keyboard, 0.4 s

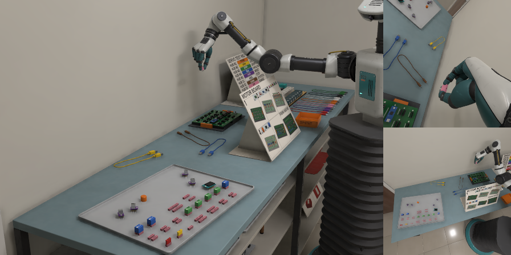R 51 415 2146, -10 99 5, -60 -2 -80, 6, tips 16 32 124, 16 62 125, 7 45 63, -10 43 56, -22 42 51. Base. Camera 722, 0 31 95, 100 0 0

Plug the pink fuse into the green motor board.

> d1 x6 B -43 -27 -5.0
